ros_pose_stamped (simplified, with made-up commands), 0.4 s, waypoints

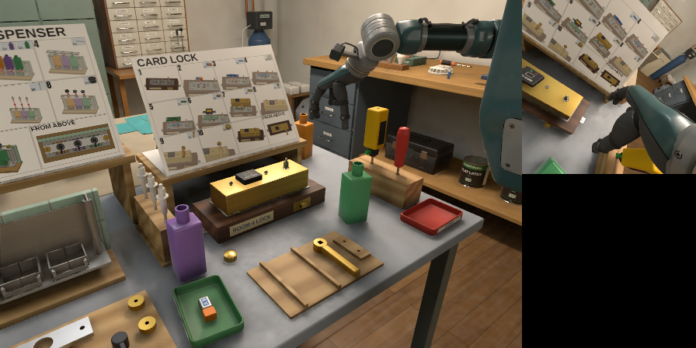R 583 -102 1019, -1 4 -100, 100 8 0, 89, tips 15 -6 124, 24 99 126, 6 99 125, -10 40 66, -21 39 60. Camera -85 472 1288, 78 -44 -44, -50 -87 -1
pose: {position: {x: 0.5833, y: -0.1018, z: 1.0192}, orientation: {x: -0.676, y: -0.736, z: -0.013, w: 0.016}}
gripper: {position: 0.0894}
thumb: {thumb_x: 0.0154, thumb_y: -0.0055, thumb_z: 0.1244}
index: {index_x: 0.0240, index_y: 0.0993, index_z: 0.1257}
middle: {middle_x: 0.0059, middle_y: 0.0985, middle_z: 0.1251}
ring: {ring_x: -0.0097, ring_y: 0.0398, ring_z: 0.0659}
little: {little_x: -0.0215, little_y: 0.0389, little_z: 0.0596}

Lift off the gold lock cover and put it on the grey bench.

pose: {position: {x: 0.6037, y: 0.0464, z: 0.9625}, orientation: {x: -0.678, y: -0.735, z: -0.006, w: 0.005}}
thumb: {thumb_x: 0.0155, thumb_y: -0.0054, thumb_z: 0.1244}
index: {index_x: 0.0239, index_y: 0.0993, index_z: 0.1257}
middle: {middle_x: 0.0058, middle_y: 0.0994, middle_z: 0.1259}
ring: {ring_x: -0.0098, ring_y: 0.0398, ring_z: 0.0658}
little: {little_x: -0.0213, little_y: 0.0389, little_z: 0.0596}
